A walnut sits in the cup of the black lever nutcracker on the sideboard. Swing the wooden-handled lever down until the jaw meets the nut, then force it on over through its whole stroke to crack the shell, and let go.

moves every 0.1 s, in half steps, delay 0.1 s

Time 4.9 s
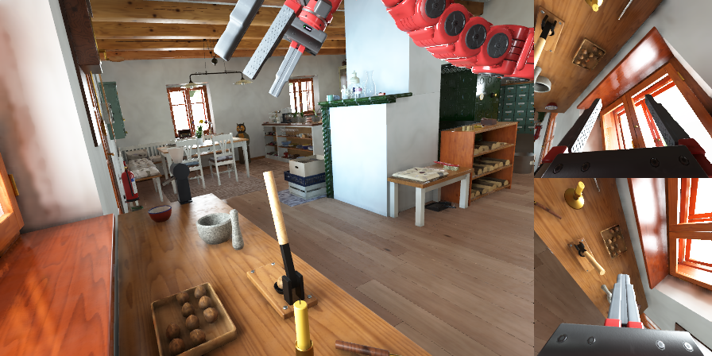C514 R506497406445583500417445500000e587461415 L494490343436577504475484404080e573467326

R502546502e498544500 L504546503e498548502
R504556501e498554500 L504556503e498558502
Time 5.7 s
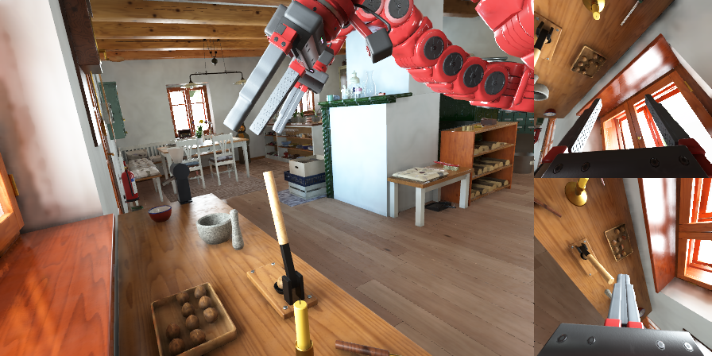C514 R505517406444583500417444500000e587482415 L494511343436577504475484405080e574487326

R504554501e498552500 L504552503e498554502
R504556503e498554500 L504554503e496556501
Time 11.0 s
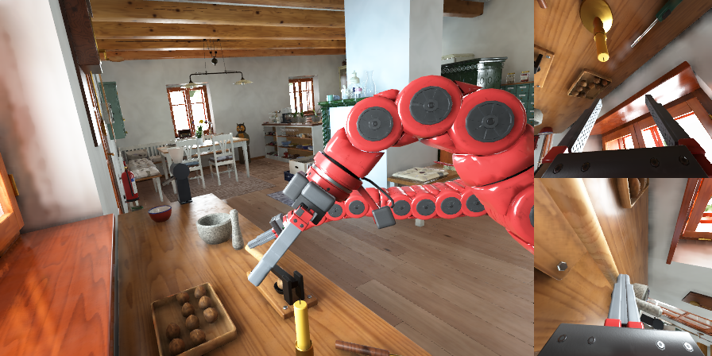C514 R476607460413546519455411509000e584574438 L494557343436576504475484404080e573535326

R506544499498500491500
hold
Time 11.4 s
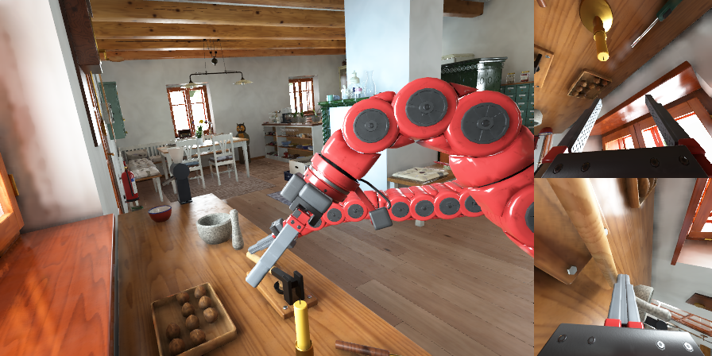C514 R476611460414547518454412510000e584573438 L494557343436577504475484404080e573535326

hold
R508482500 L502498502
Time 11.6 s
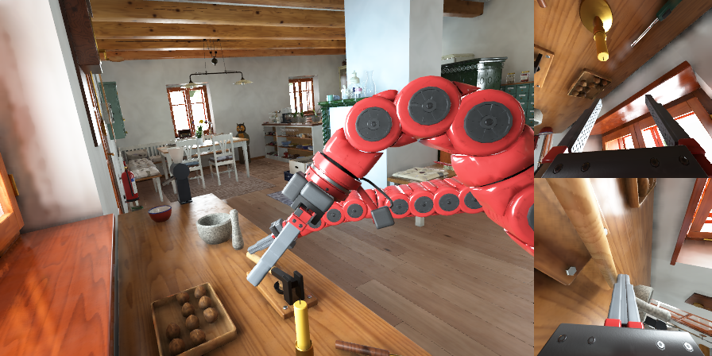C514 R476611460414548518453412510000e584574438 L494557343436577504475484404080e573535326

R504450499
R507406493
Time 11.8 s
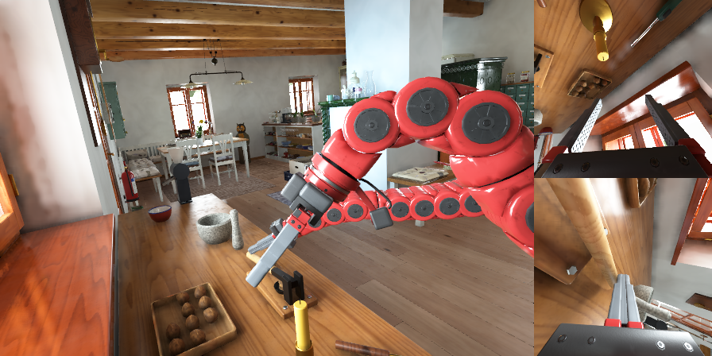C514 R476609460415549518452413510000e584574438 L494557343436577504475484404080e573535326

R509376485498500498500
R516364471499498494500
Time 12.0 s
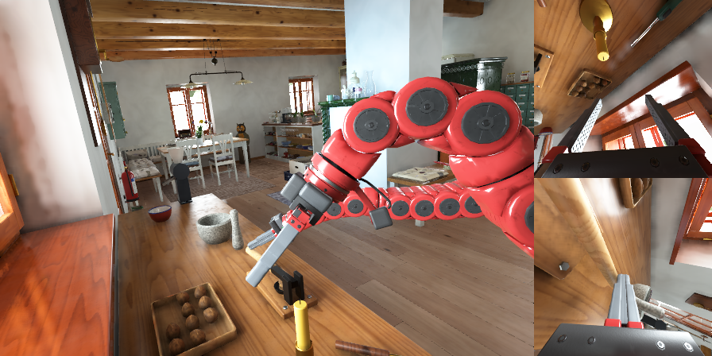C514 R477600459415549518452413510000e585571437 L494557343436577504475484405080e573535326

R523366456498496489500
R531374439497494485500
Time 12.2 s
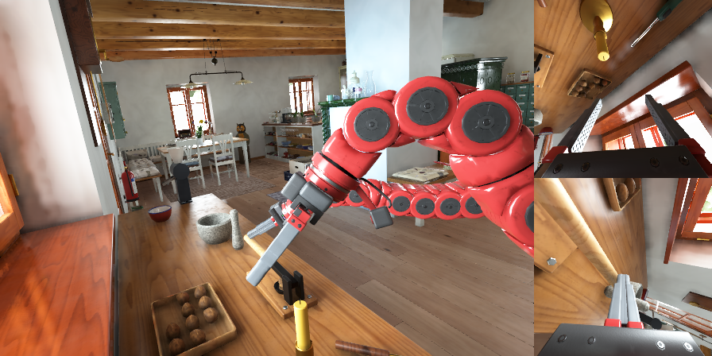C514 R478591457415550518451413510000e584566436 L494557343436577504475484405080e573535326

R538380424497492483500e495400473 Le498500502
R547392409496490477500
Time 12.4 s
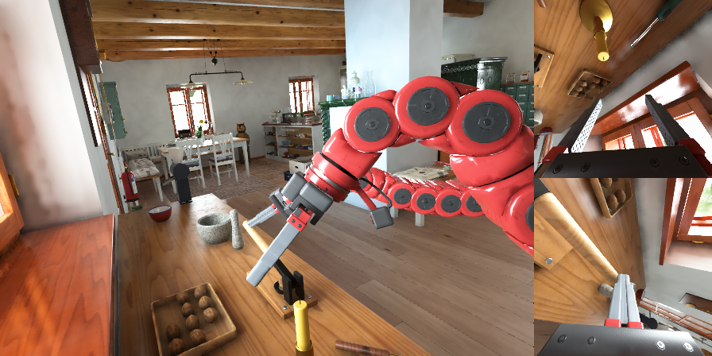C514 R481579451417554515447416510000e584560433 L494557343436577504475484405080e573535326

R553402398497488475500
R563422388496486471500
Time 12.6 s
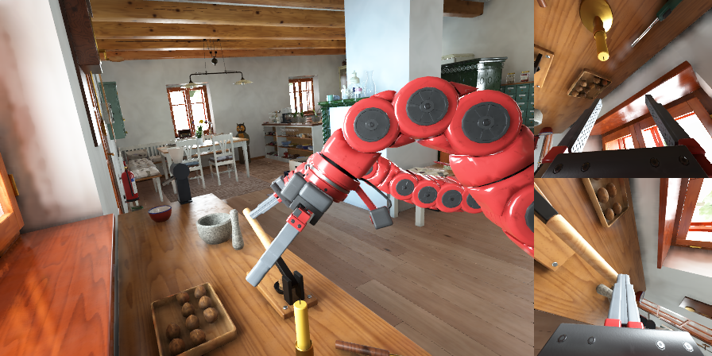C514 R484573445420558513443419509000e584552430 L494557343436577504475484405080e573535326

R569442377496484467500
R574462372495484462500
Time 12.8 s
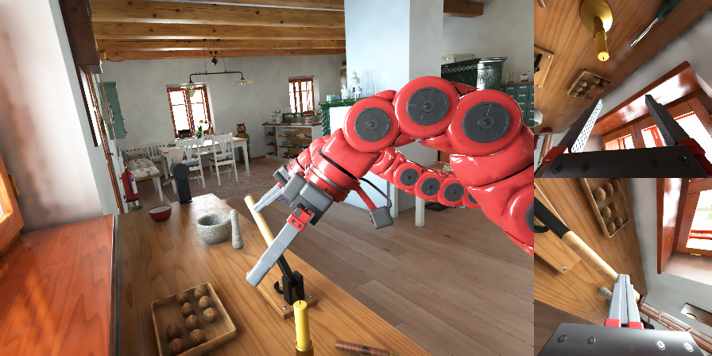C514 R490566434425565509435424507000e585545426 L494557343436577504475484404080e573535326

R579482369496482458500
R581500369498484461500
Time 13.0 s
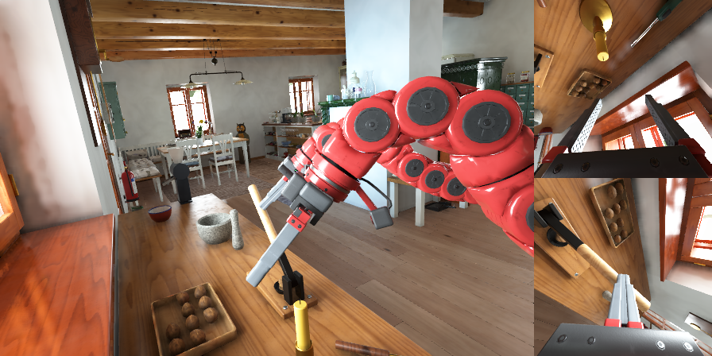C514 R494564426430571506429429506000e585539422 L494557343436577504475484404080e573535326

R584516374499486465540
R591536392501490474540e518510451 Le498500502
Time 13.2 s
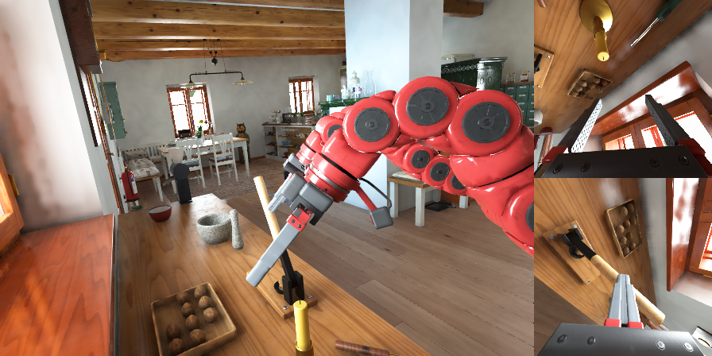C514 R502564413439579502421439502000e586536417 L494557343436577504475484404080e573535326

R597550413501494484540e532554451 Le498500502
R597558442500496492540
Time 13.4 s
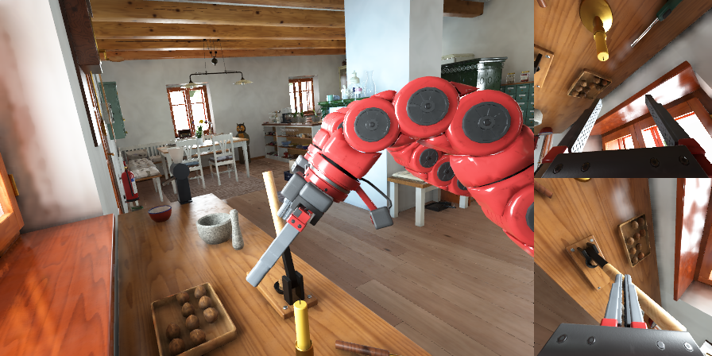C514 R507567406442582501418442500018e588539413 L494557343436577504475484404080e573535326

R593560463499498496540e552586455
R590562477499500496540e562574457 L504496501
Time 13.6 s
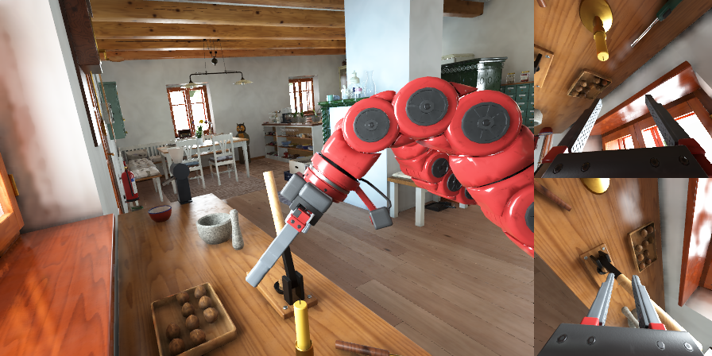C514 R516573401443582500418443499054e593547408 L494557343436577504475484404080e573535326

R582560486
R575552494
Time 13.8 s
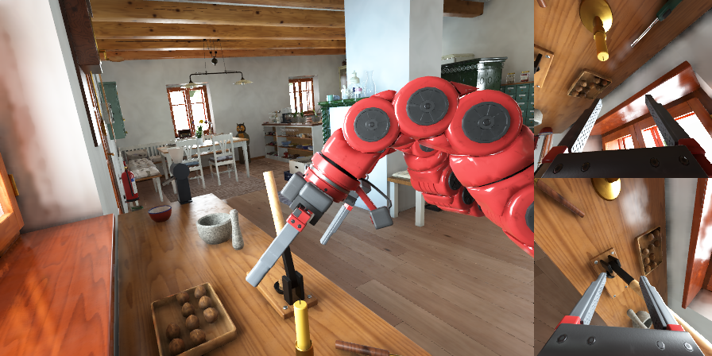C514 R521576400443582501418443499075e598553404 L494557343436577504475484404080e573535326

R553538498
R532522502
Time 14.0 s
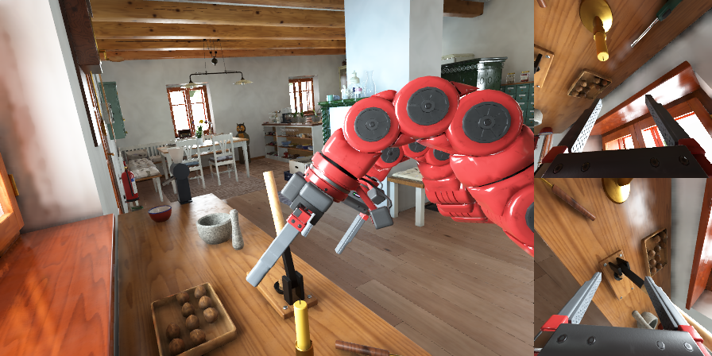C514 R527581399443582500418443499079e604557401 L494557343436577504475484405080e573535326

hold
hold
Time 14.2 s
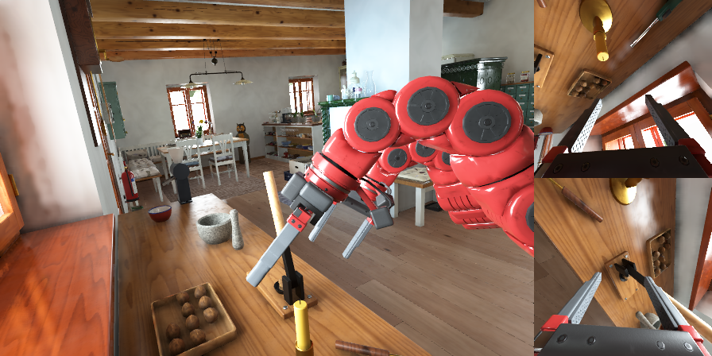C514 R529582399444583500417444499079e605557400 L494557343436577504475484405080e573535326

hold
R504498499498500500500
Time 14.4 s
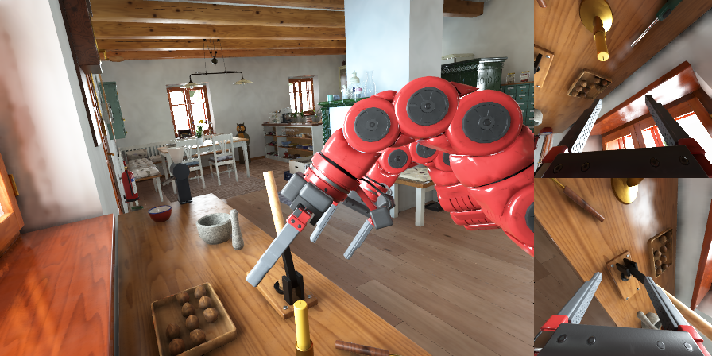C514 R529583399444583501417444499079e605557400 L494557343436577504475484405080e573535326

hold
hold
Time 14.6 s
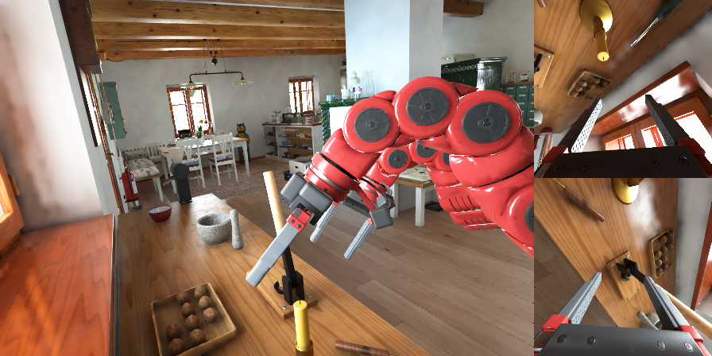C514 R529583399444583500417444500079e605557400 L494557343436577504475484405080e573535326

R504498501
hold
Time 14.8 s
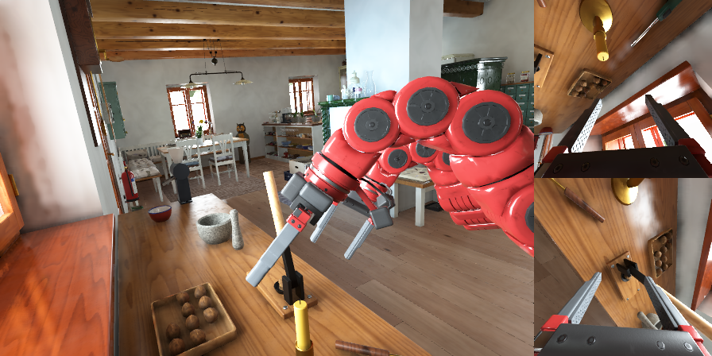C514 R529583399444583500417444500079e605557400 L494557343436577504475484405080e573535326

hold
hold
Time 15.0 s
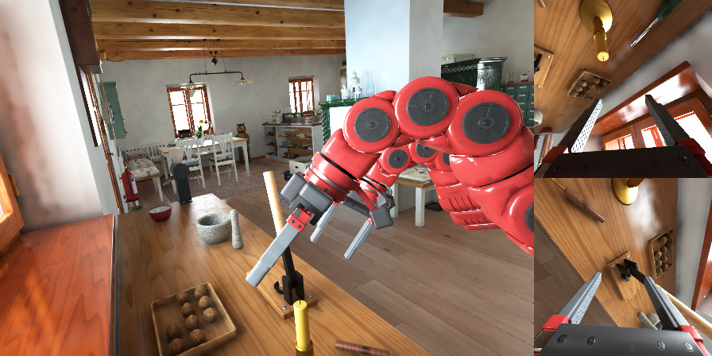C514 R529583399444583500417444500079e605557400 L494557343436577504475484404080e573535326

hold
hold
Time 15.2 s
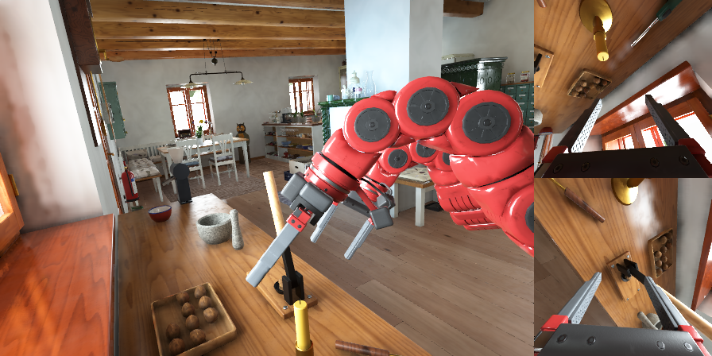C514 R529583399444583500417444500079e605557400 L494557343436577504475484404080e573535326

hold
hold
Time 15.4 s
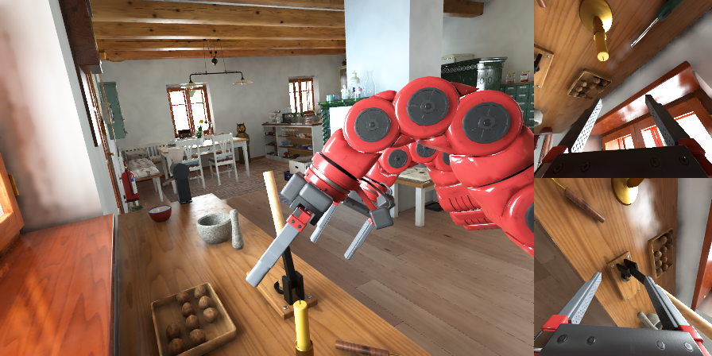C514 R529583399444583500417444500079e605557400 L494557343436577504475484404080e573535326

done
